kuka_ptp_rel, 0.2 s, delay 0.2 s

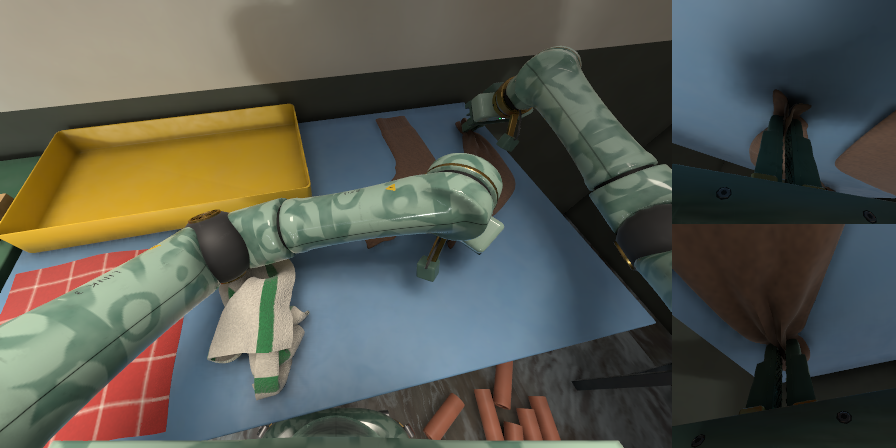R joints 75 33 -41 64 72 -82 30, 760 -322 818, 56 9 -83, -16 99 0, 6. L joints 74 -12 -75 91 65 -101 74, 468 -215 817, 37 -43 -83, 73 68 -2, 5. Torso joints 183. Base. Camera 210 0 1203, 57 0 -82, 0 -100 0

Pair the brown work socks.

R: PTP_REL {A1 3.30, A2 -0.57, A3 0.00, A4 3.03, A5 2.25, A6 -6.68, A7 5.37}
R: GRIP(7.1)
L: PTP_REL {A1 3.27, A2 0.94, A3 3.35, A4 4.53, A5 6.55, A6 -6.91, A7 3.90}
L: GRIP(6.7)
